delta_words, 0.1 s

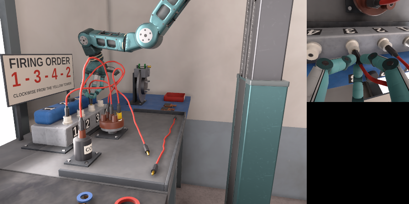R -270 184 931, -19 96 -22, -62 -29 -73, 9, tips 0 -12 152, 12 7 152, -11 6 152. Base. Camera 1130, 0 22 98, 100 -2 0

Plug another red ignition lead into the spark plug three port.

R right 1 down 4 tipaway 0 close 9t500504498i494497497m506497497 B500500500
